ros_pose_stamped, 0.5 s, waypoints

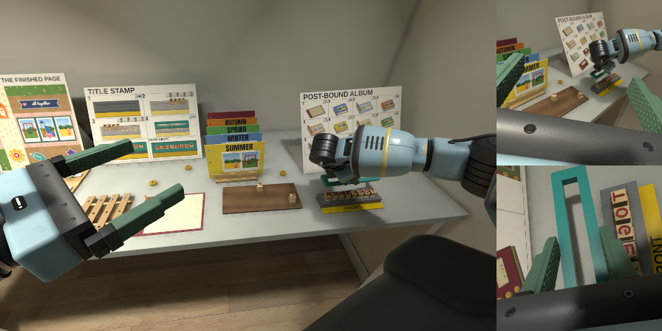R 468 -573 874, -8 -73 -68, -95 27 -18, 43. L 418 -12 1161, 38 -92 -7, -92 -37 -9, 110. Base. Camera 186 -39 1328, 68 -35 -64, -46 -89 0
right_pose: {position: {x: 0.4682, y: -0.5730, z: 0.8737}, orientation: {x: 0.523, y: -0.754, z: 0.299, w: 0.263}}
right_gripper: {position: 0.0427}
left_pose: {position: {x: 0.4181, y: -0.0116, z: 1.1608}, orientation: {x: 0.587, y: -0.436, z: 0.583, w: 0.354}}
left_gripper: {position: 0.1100}
base: {forward: 0.0000, left: 0.0000, turn_left: 0.000}

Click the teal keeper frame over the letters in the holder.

right_pose: {position: {x: 0.4298, y: -0.5400, z: 0.8626}, orientation: {x: 0.475, y: -0.771, z: 0.312, w: 0.287}}
right_gripper: {position: 0.0339}
left_pose: {position: {x: 0.4184, y: -0.0109, z: 1.1609}, orientation: {x: 0.587, y: -0.436, z: 0.582, w: 0.355}}
base: {forward: 0.0001, left: -0.0002, turn_left: 0.000}
